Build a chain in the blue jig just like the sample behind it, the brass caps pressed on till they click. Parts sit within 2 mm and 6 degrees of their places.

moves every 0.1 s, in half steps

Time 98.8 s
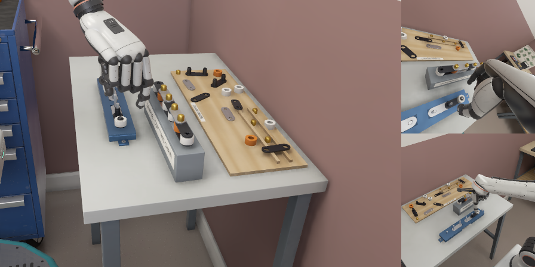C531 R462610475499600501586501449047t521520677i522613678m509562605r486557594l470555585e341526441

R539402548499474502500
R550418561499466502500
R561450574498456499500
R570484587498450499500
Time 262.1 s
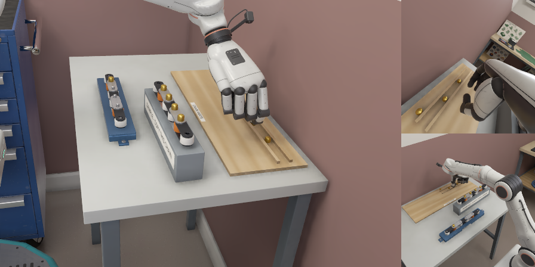C531 R538625473516599506544499410011t524544655i525590657m509562606r486557594l470556584e412545467

R570532463500532494500
R546522475497522495500
R524512488497510495500
R507502498499502496500
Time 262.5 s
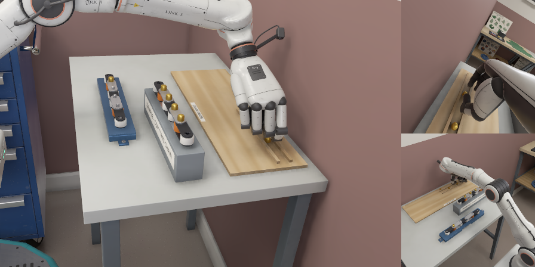C531 R550630468519598503528497404011t524544655i525590657m509562606r486557594l470556584e424558468

hold
hold
R500500500500500500500
hold
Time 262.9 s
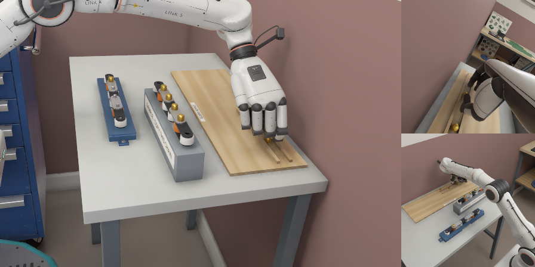C531 R550630468520598503527497404011t524544655i525590657m509562606r486557594l470556584e424558468

hold
R498504499
R498510499
R500518500
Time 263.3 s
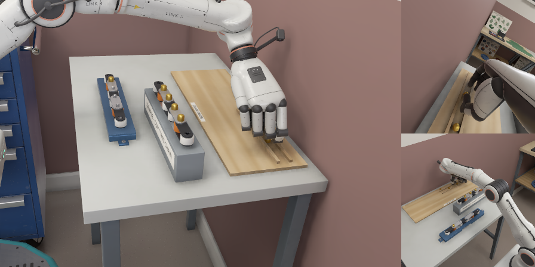C531 R550632468520598503527497404011t524544655i525590657m509562606r486557594l470556584e424559469

R501520498
R499516498
R496508499
R498502499500500500500
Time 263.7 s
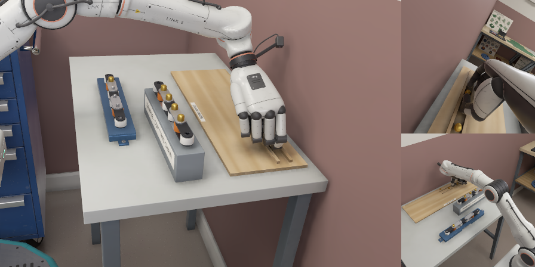C531 R550635468520598503527497404011t524544655i525590657m509562606r486557594l470556584e425559469

hold
hold
Rt500502501i500499500
Rt500507500i500495500
Rt500506500
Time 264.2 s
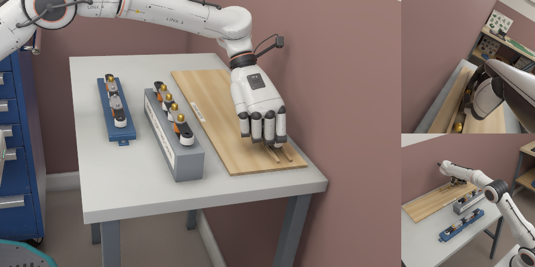C531 R550635468519598503527497404009t524545655i525589657m509562606r486557594l470556584e425560469

Ri501495500
Ri501495500
Rt500502500i501495500
Rt500499500i500498499
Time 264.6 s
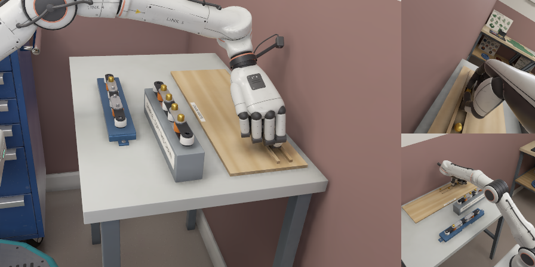C531 R550636468519598503527497404001t525550655i526583657m509562606r486557594l470556584e425560469

Rt500502498i500496497m500500497r500500497l501500498
Rt501506497i501493496m500499495r500500496l501500496
Rt501507496i501493496r500500496
Rt501509497i502492497m500500495r500500496l501501496
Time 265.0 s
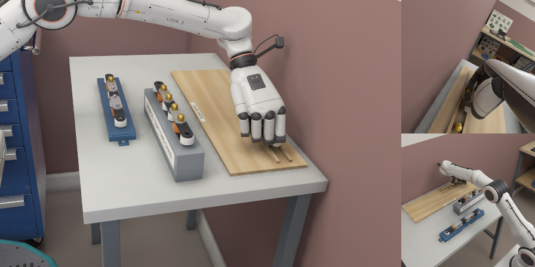C531 R550636468519598503527497404000t525550654i526581656m509561601r486557590l470556581e425560469

Rm500500495r500500496l501501496
Rm500500496r500500496
Rt500507497m500500496r499501496l500501497
R498494499t500503499i500496498m500500496r499501496l500501497
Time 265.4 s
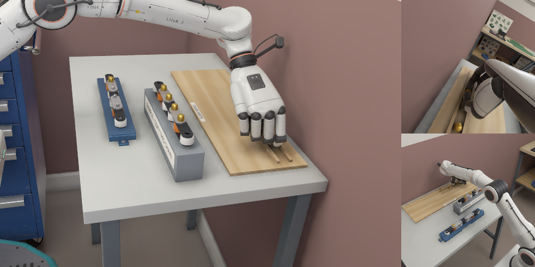C531 R550636468519598503527497404000t525551654i527581657m509561596r486557585l470557576e425560469

R498486499t500502499i500497498m500500496r500501496l500501497
R489472501m500501497r500501497l500501498
R477458502500498500500m500502498r500502498
R453446506500496500500i500497499r499502499
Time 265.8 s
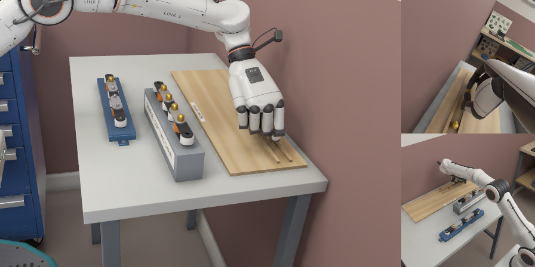C531 R548630468520598503528497404001t525550654i526581656m509562591r486558581l469559573e422556468

R427442511500492500500
R405440514500490500500t501505498i501496498m500501499r499502499
R388440515499488502500i501495498l500500499
R381444518499488502500t501506497i501494497
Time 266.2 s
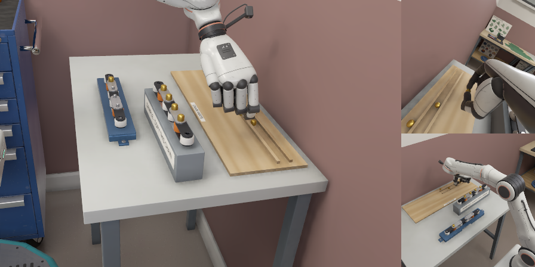C531 R529618471520598504535497406001t525550654i526581656m509564590r485560580l469559573e403539465

R383446518499488502500t501507497m500500499r500501499
R383448518501488504500t501508497i501493497
R383448518501488504500
R379454517499488504500t501508497i502492496
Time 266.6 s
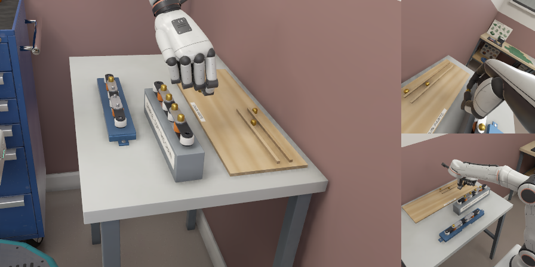C531 R504607475521598506544496410000t525551654i526581657m509564589r486561579l469559572e378527459

R377464519499488504500t501508497i502491496
R379490517501488504500
R383516518501488504500
R388542517501488504500
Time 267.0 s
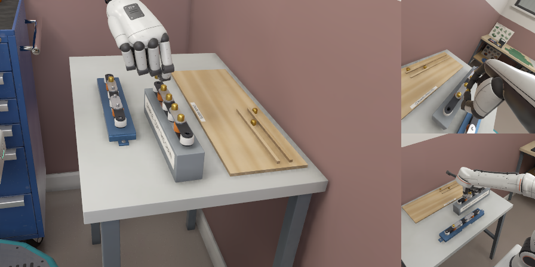C531 R477604479520598508552496415000t525551654i526581657m509564589r486561579l469559572e356524449

R396562516501488504500
R416566513501492504500
R435562509501494504500
R461546506501496504500
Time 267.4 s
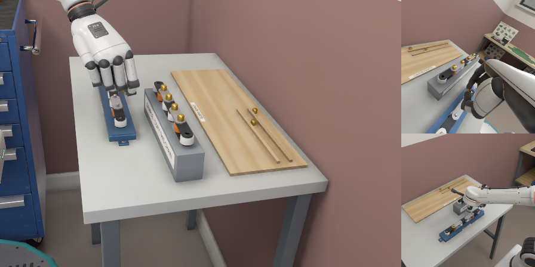C531 R459618482519598509558496418000t525551654i526581657m509564589r486561579l469559572e346525441

R483526502
R496512501
R500504500
hold
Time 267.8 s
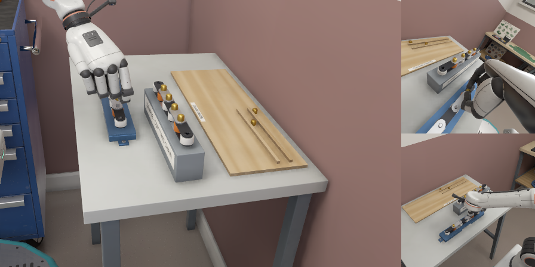C531 R456621483518598509558497419000t525551654i526581657m509564589r486561579l469559572e346525441

hold
R499500498499500502500
R498502499502500507500
R498502501504500509500
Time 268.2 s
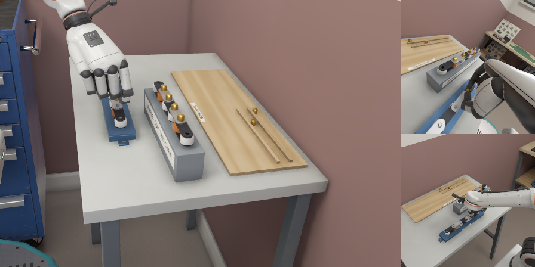C531 R456622483515598510558499419000t525551654i526581657m509564589r486561579l469559572e347525441

R498504499
R498506499
R498508499
R501508498
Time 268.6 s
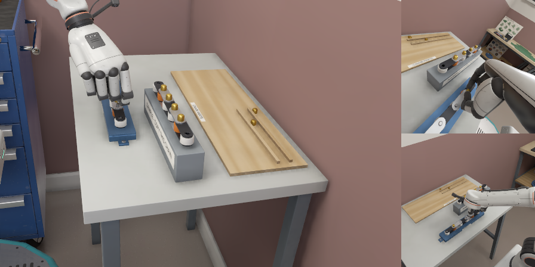C531 R456623483513599511558501419000t525551654i526581657m509564589r486561579l469559572e347525442

R501508498
R501508498
R498508499
R498508499
